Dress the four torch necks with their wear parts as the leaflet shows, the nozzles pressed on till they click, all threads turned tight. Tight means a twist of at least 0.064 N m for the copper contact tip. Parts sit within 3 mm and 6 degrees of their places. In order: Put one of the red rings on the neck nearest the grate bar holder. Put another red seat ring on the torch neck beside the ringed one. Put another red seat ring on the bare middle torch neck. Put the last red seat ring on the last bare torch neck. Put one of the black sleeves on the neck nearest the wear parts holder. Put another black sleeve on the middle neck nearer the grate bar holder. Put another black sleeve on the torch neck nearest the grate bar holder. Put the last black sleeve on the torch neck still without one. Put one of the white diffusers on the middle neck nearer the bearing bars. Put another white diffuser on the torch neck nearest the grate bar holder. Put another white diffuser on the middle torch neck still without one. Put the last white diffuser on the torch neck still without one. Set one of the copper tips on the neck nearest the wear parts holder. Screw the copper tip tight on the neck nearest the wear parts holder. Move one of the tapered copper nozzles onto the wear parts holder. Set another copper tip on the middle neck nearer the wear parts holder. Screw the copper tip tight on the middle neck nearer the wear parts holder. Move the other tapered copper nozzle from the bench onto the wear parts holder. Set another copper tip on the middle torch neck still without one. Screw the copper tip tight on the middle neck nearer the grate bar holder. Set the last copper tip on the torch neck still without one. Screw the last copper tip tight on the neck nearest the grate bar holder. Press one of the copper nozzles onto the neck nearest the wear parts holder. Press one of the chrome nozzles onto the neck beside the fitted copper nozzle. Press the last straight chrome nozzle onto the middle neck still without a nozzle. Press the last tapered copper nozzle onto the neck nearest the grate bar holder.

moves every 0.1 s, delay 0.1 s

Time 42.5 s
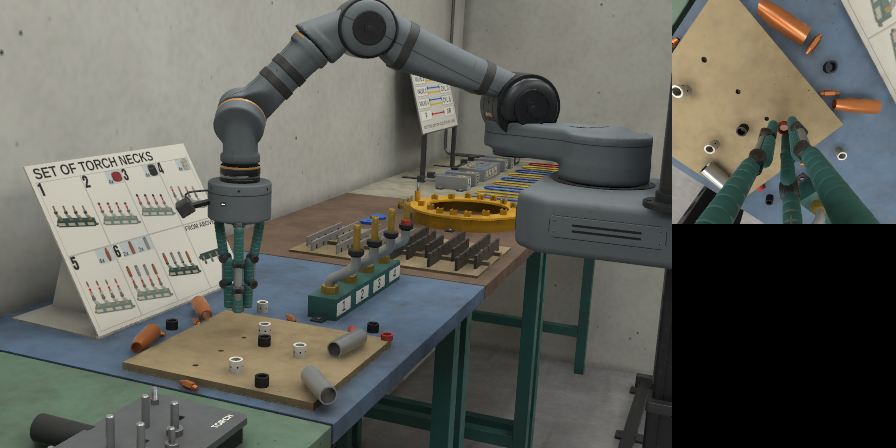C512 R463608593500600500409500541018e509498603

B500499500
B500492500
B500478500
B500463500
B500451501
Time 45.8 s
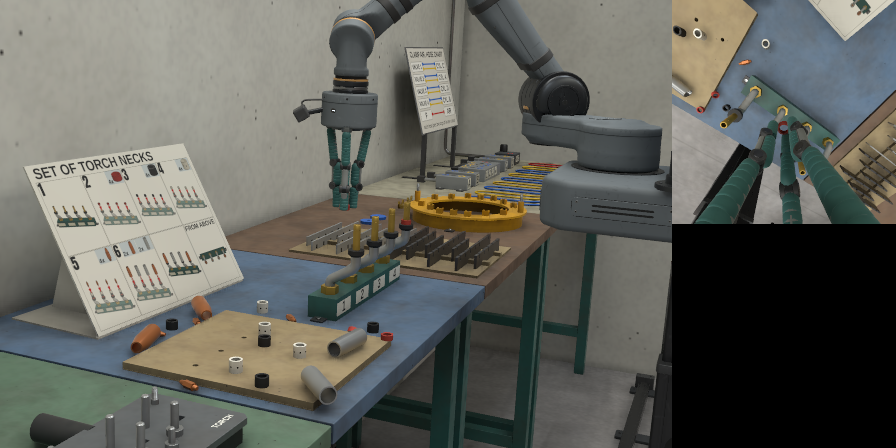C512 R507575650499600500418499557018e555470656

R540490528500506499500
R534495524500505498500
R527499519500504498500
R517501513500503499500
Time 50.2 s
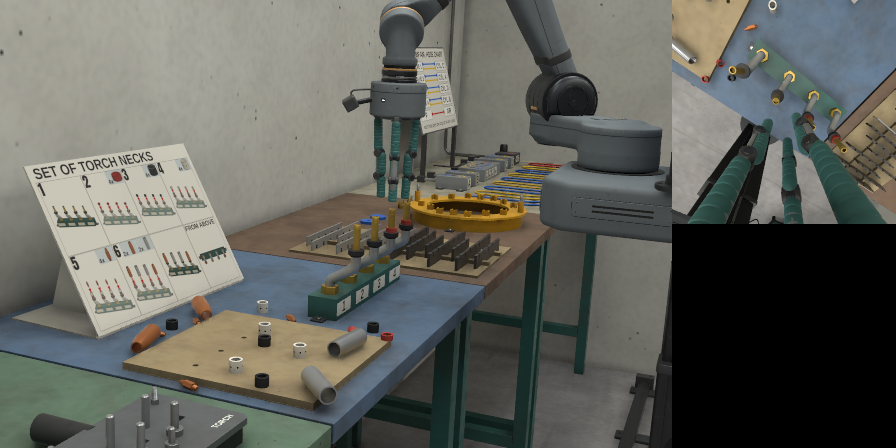C512 R527571647500600500416500555035e573461657

R499513451500493500500
R498517452499493500500
R498521454499492500500
R499525457499492500500
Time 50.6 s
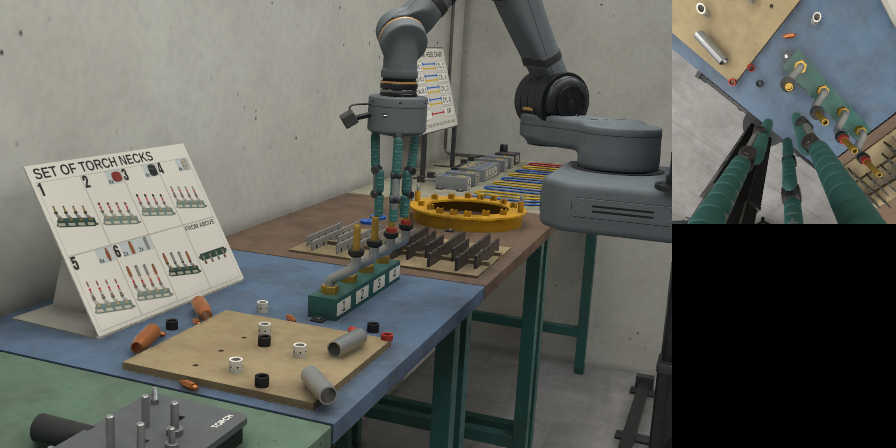C512 R526576625500600500411500545036e566464645

R499528458499492500500
R499531461499492500500e482522469
R499534464499492501500
R499535467499493501500
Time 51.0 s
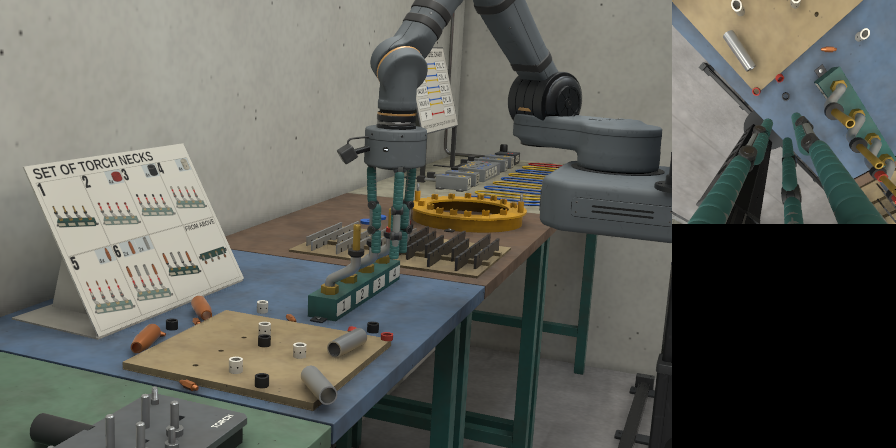C512 R525589607501600501406501534035e557472630

R499534469499493500500
R498530474499494500500
R498523480499495501500
R499515487499497501500
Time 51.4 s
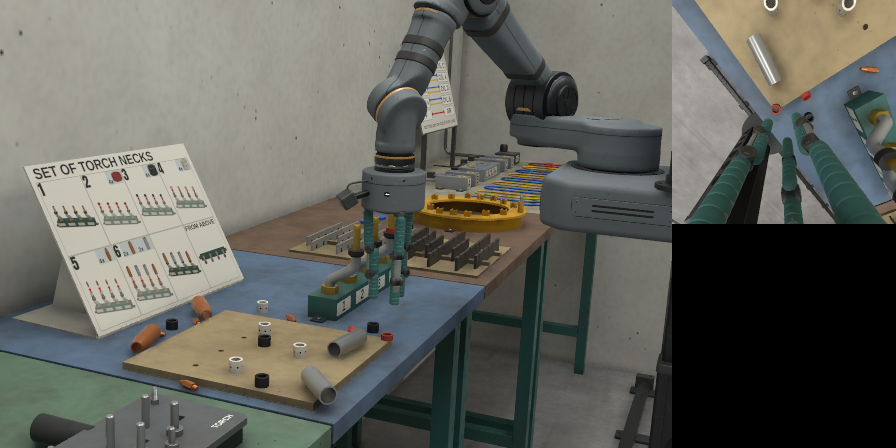C512 R524604593501600501403501524035e550482617

R500508492
R500504497
hold
hold
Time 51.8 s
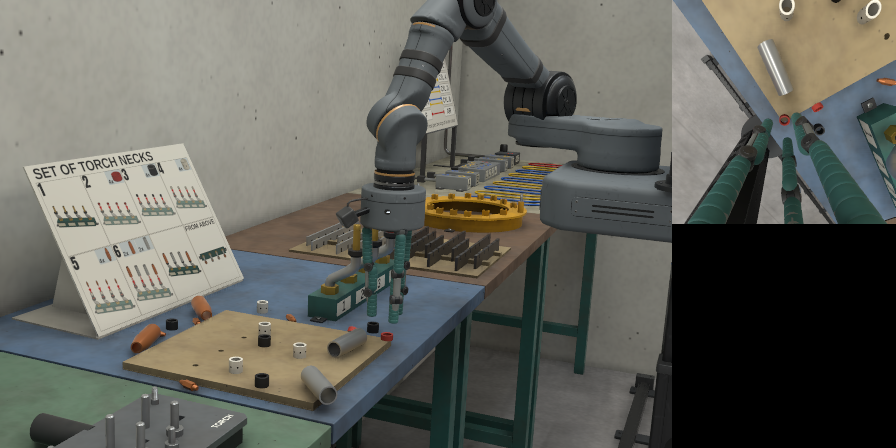C512 R524608589500600500402500521035e548486613

R500499501500499500500
hold
R500500500
hold
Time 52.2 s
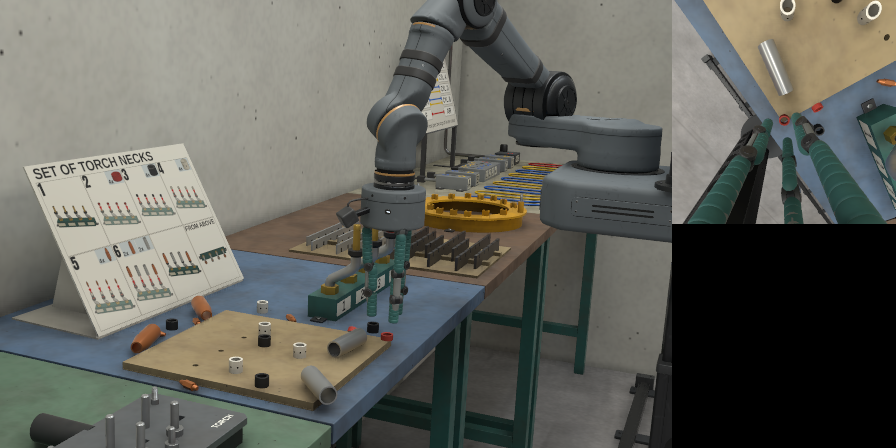C512 R524608590500600500402500521036e548486613

hold
R500506500
R500512501
R500516501
R500517500
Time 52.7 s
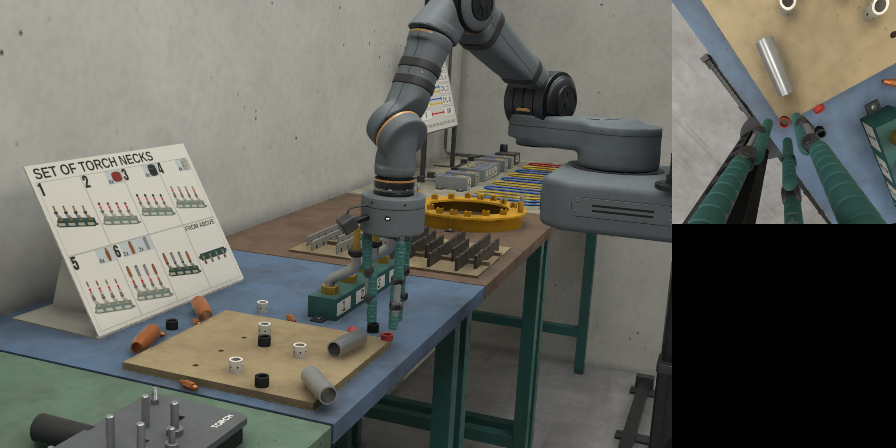C512 R524612590500600500402500521035e547488613

R501514500
R500509500
R500505500
hold
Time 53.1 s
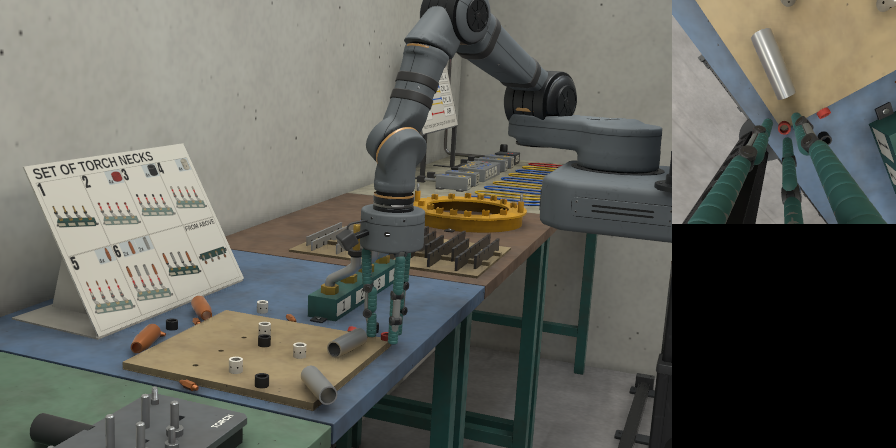C512 R524617590500600500402500520035e546492611

hold
hold
R500500500499500500479
hold
R500500500500500500500
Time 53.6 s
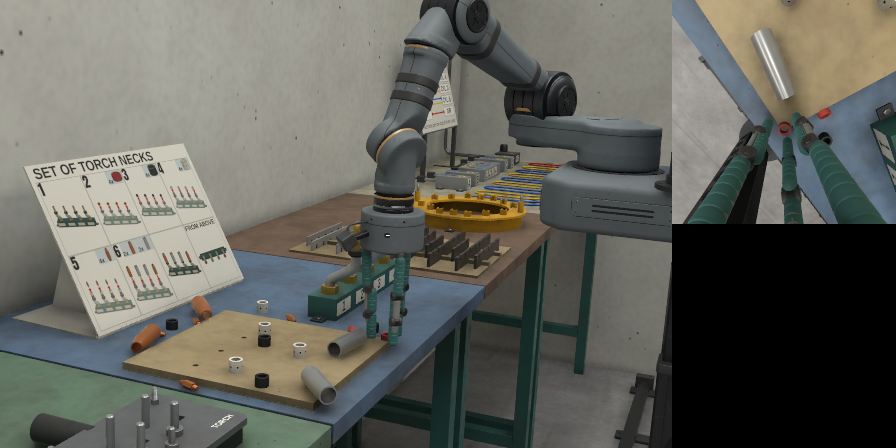C512 R524617590500600500402500521035e545492611

hold
R500500500
hold
hold
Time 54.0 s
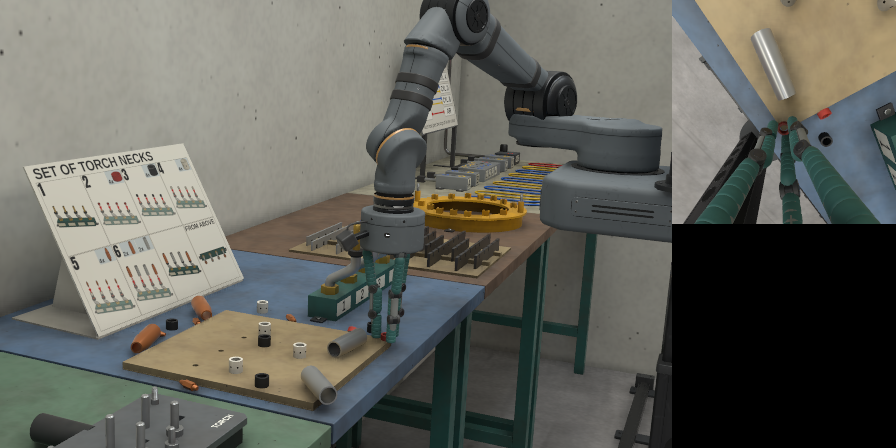C512 R524617590500600500402500521019e545492611

R500500500500500500495
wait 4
R500492500
R500484501
R500473505500502500500
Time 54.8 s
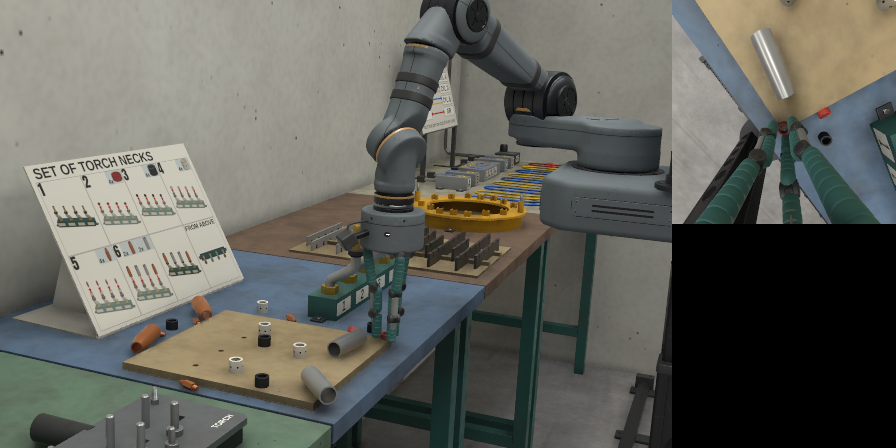C512 R524616590500600500402500521018e546491611

R499464511500504500500
R498459518500507500500
R498457526501509499500
R497458530501510499500
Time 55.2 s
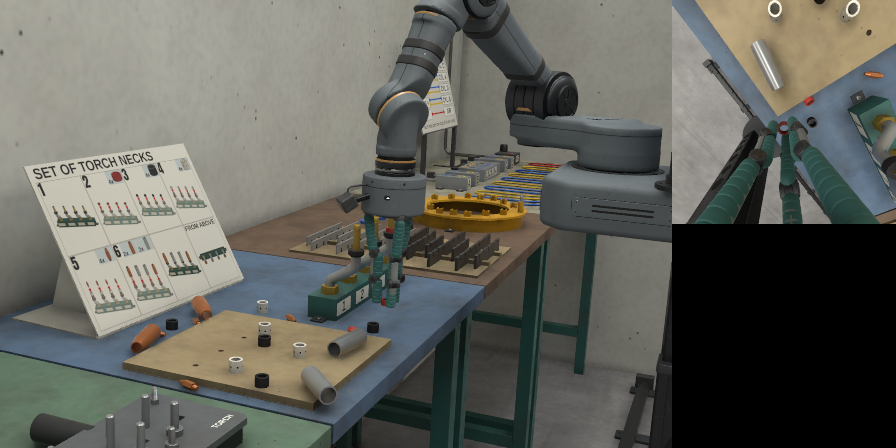C512 R523601594499600499404499526018e551480619

R496459533501511499500
R496463537501511499500
R496466539501510499500
R496471544501510499500
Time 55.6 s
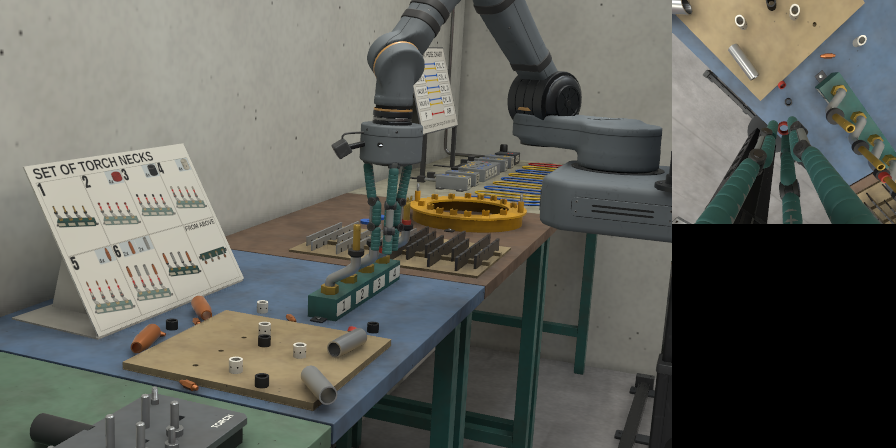C512 R522583608499600499409500541018e558469633

R495477547501510500500
R494483549501510500500
R495488548501510499500
R496494541501508499500
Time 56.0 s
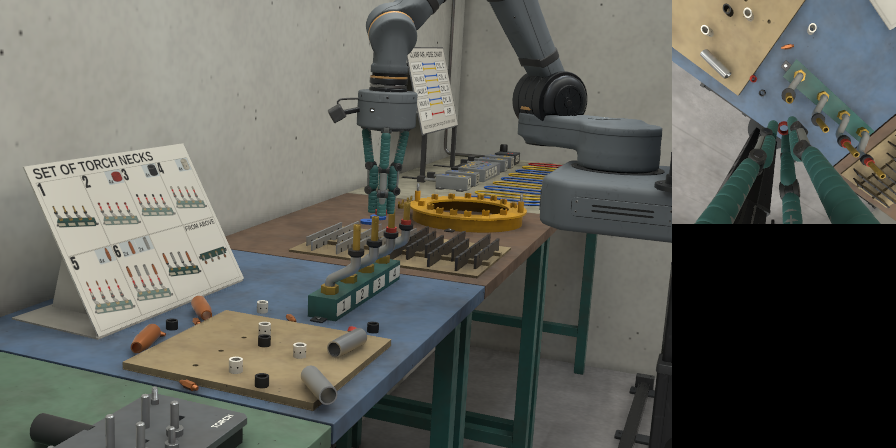C512 R521572628499600499416500554018e565464647

R496498533501506500500
R497500522501504500500
R498500513500503500500
R499500506
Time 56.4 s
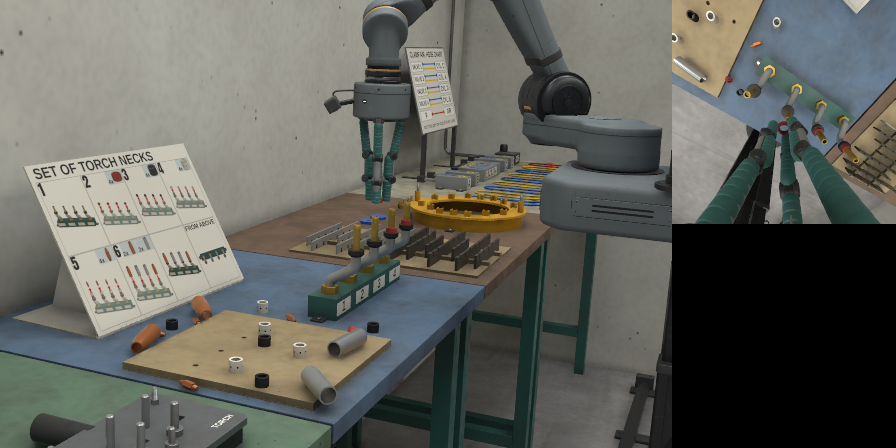C512 R519571643500600500421500562018e567463654

hold
hold
R500500500
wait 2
R500507500
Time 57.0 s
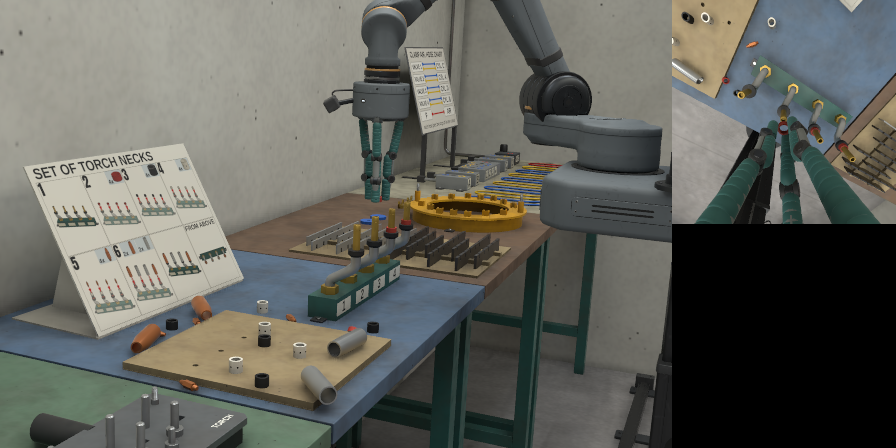C512 R519571644500600500422500563018e567463655

R500513499
R500516499
R500516500
R500515500
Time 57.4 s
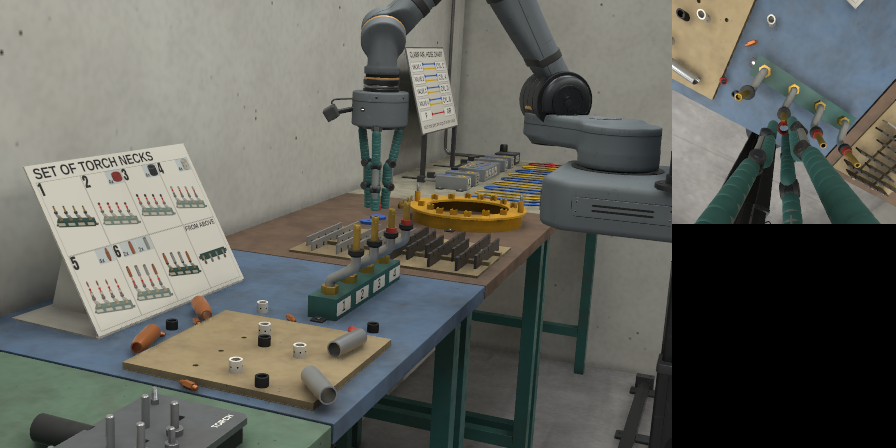C512 R519576644500600500422501563018e564465654

R500516500
R500520500e493511500
R500523500
R500518500
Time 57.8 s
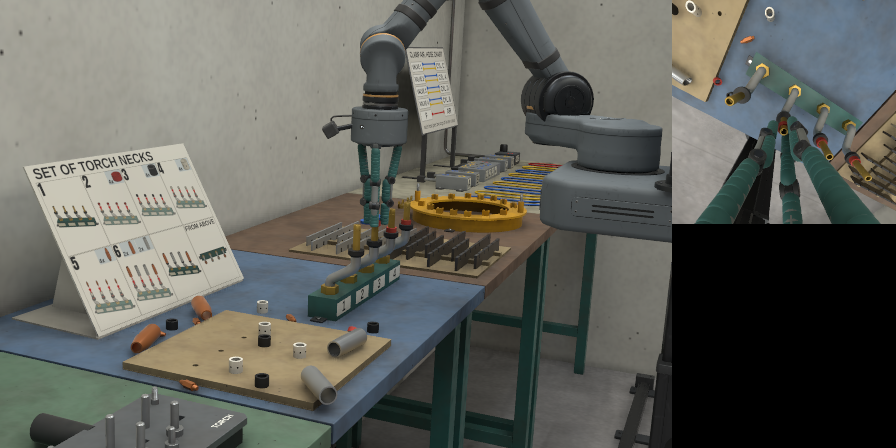C512 R519583644501600500422501563018e560468654

R500512499
hold
R500501500
hold
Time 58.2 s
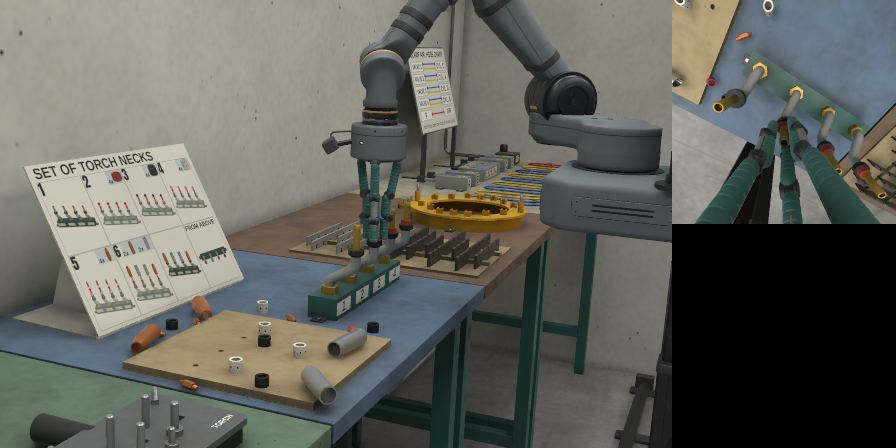C512 R519589644500600500422500563018e558471653

hold
R500501500500500500517
hold
hold
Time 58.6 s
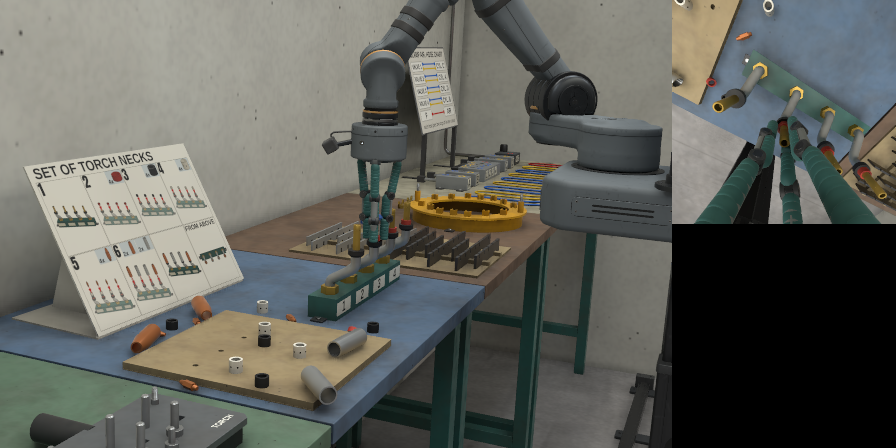C512 R519589644500600500422500563022e558471653

hold
hold
hold
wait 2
R500500500500478500500
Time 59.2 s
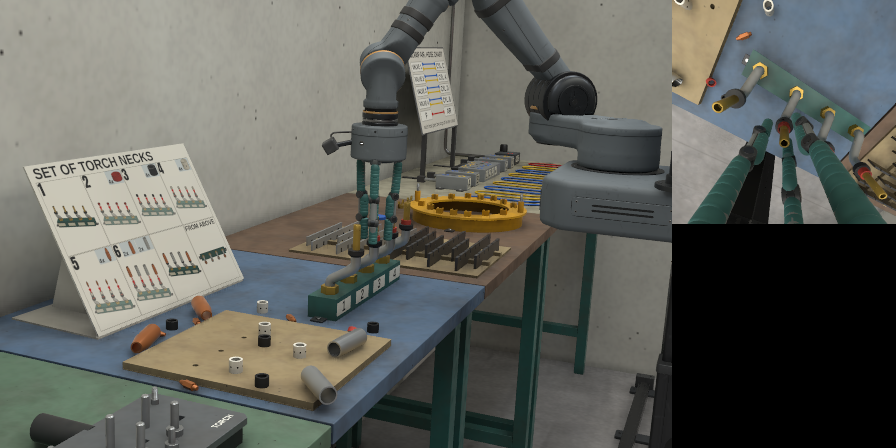C512 R519589644500600500422500563036e558471653

R500500500500455500500
R500500500500447500500
R500500500500446500500
R500500500500446500500
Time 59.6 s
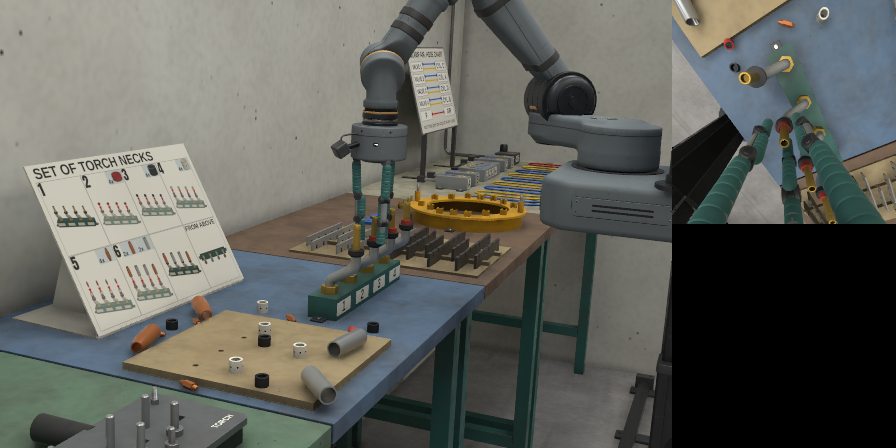C512 R519589644500600500400500505035e557471653

R499500500500447500500
R499500500500447500500
R500500500500447500500
R500500500500447500500
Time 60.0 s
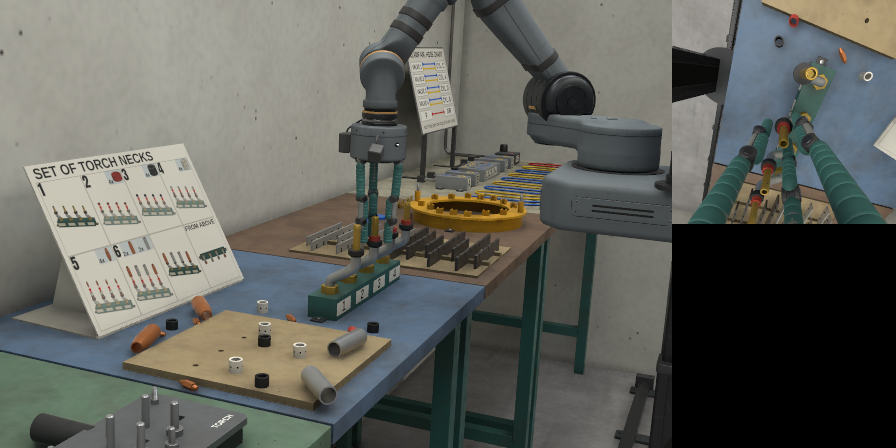C512 R519589644500600500428500431035e557471653

R500500500501447500500
R500500500501446500500
R501500500500447500500
R501500500500447499500
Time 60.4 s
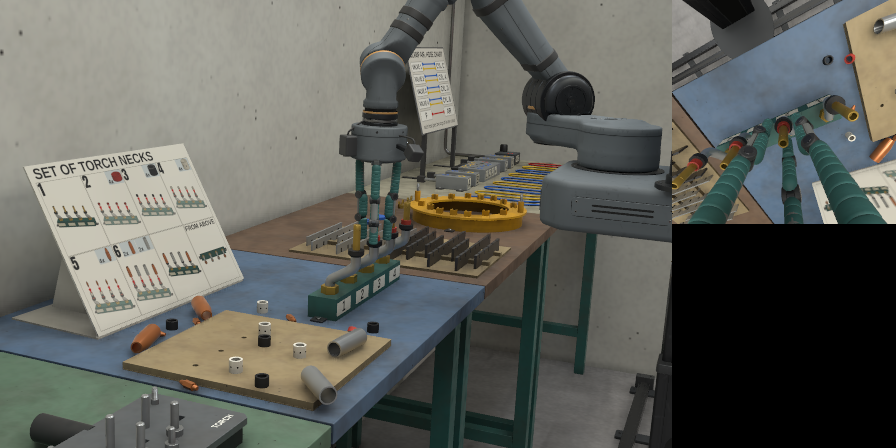C512 R519589644500600500500500400035e557471653

R500499500500451499500
R499493500500470500500
R500484500500488500500
R501471500500494500500
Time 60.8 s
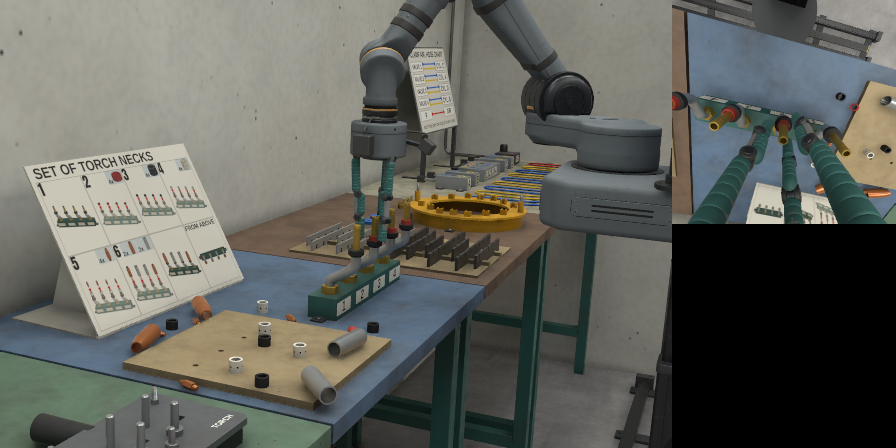C512 R519587644500600500555500416036e558470653

R500461499499493501503
R499460493498489501500
R497464484497486501500
R495474471497485501500
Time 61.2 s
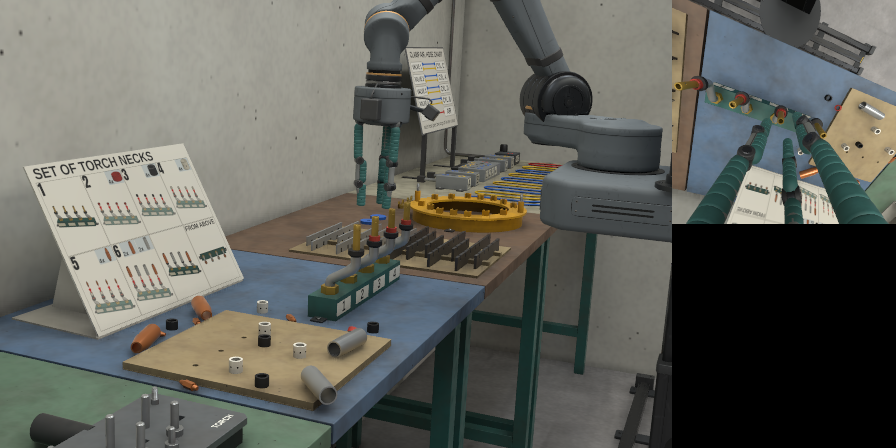C512 R519571642498600497566499425039e566463655

R493483460497484501500
R492493453497483502500
R491502451497482503500
R493514455497482503500e485511480
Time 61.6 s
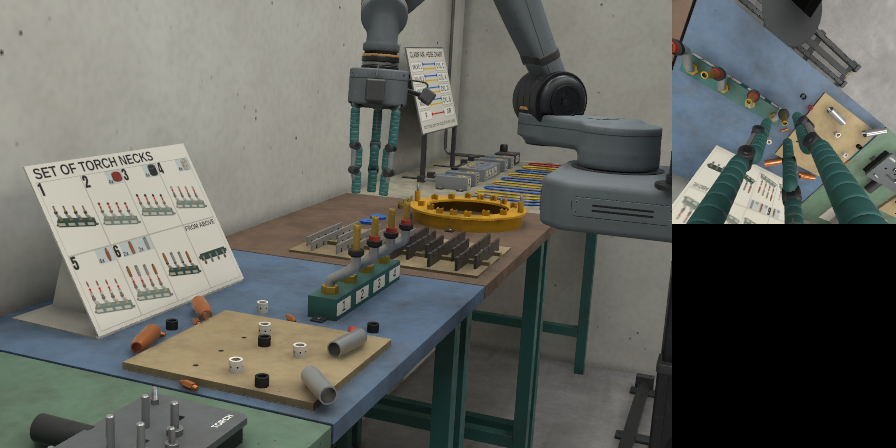C512 R515565624496600492583499444039e567462649

R493525459497482503500
R495534467496482504500
R495540473496482504500
R496544480497483505500
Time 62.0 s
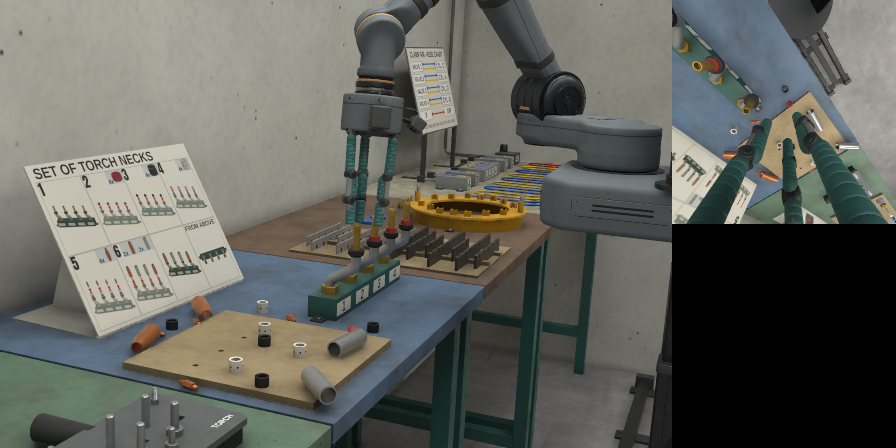C512 R512577608495599487595501469039e559467640

R498546485497483505500
R499546490496483505500
R498544492497484505500
R498538494498487505500
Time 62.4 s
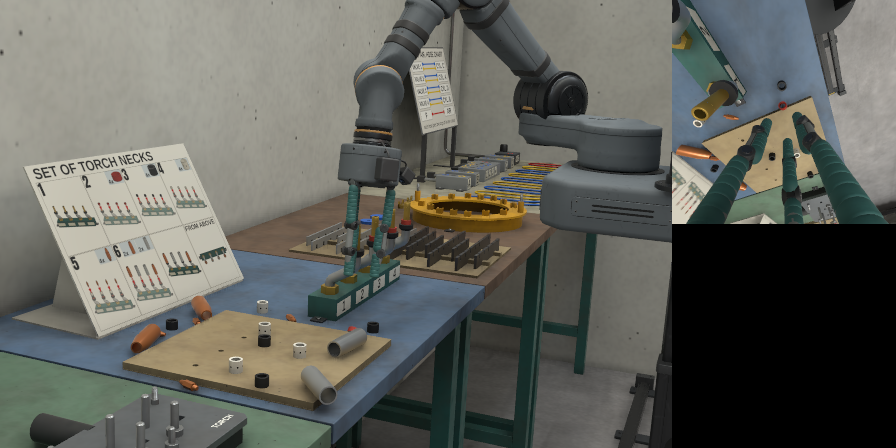C512 R511597602492598482600507494039e551477634

R499531494498489504500
R499521496498492503500
R499513499499496502500
R499506501499499501500
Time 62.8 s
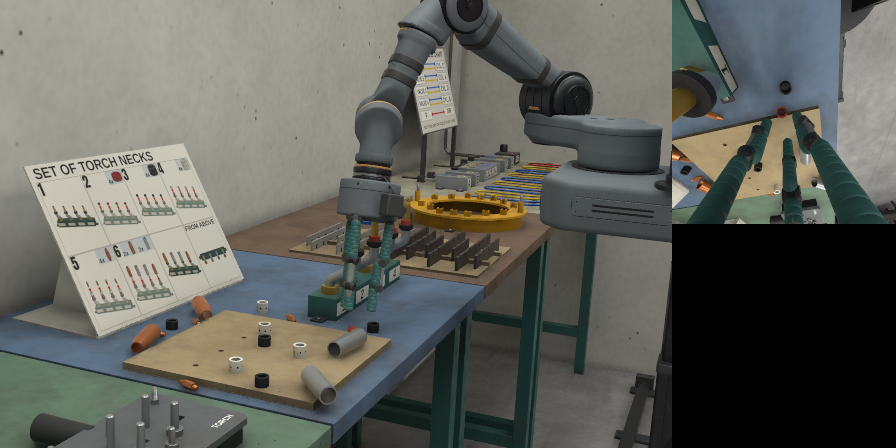C512 R511609599491597479599511509039e547488632

hold
hold
hold
hold
R499505498501500500500
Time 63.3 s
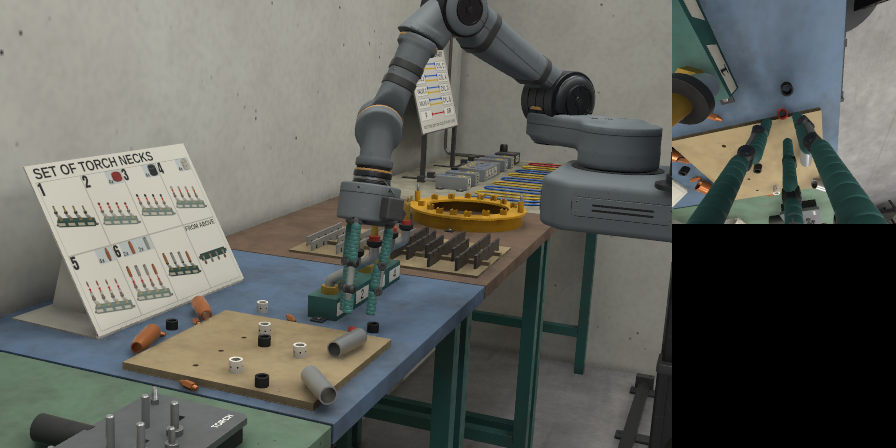C512 R511610599490597478599512509039e547489632

R499511497
R498516496501499499500
R498518497501499499500
R498514498
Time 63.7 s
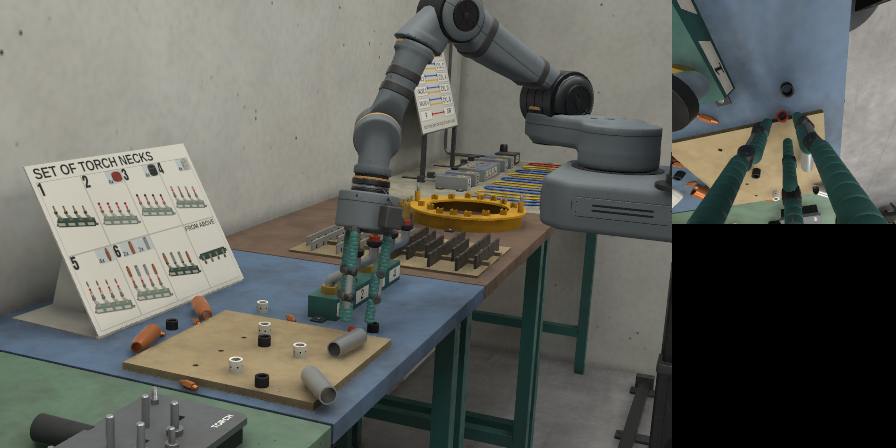C512 R510614598491597479599511510039e545493630

R500509498
R500504499
hold
hold
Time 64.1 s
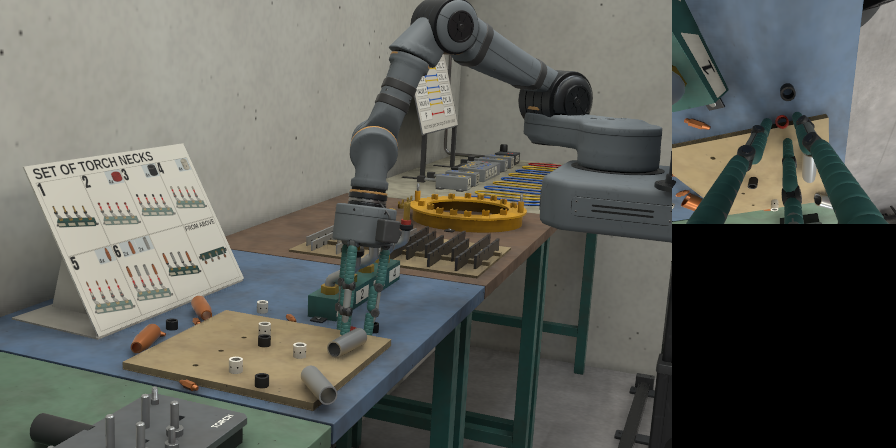C512 R510618597491598480599511510039e543496629

hold
R500500500500500500482
hold
hold
hold
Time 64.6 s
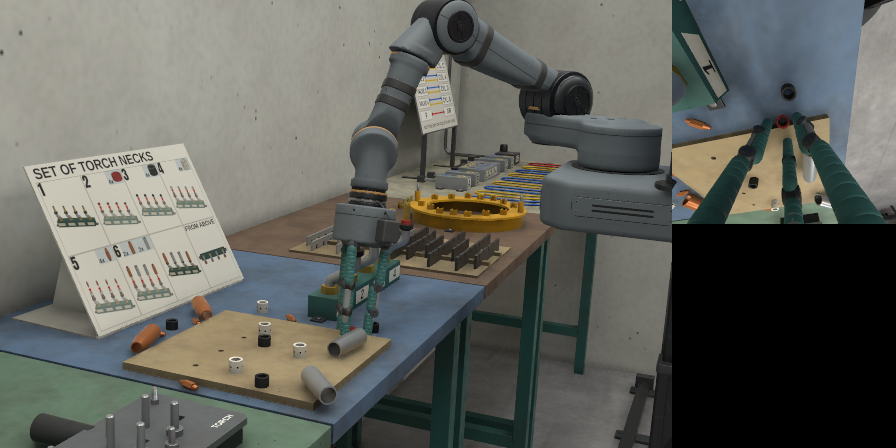C512 R510618597491598480599511510034e543496629

hold
hold
hold
R500500499500500500495
hold
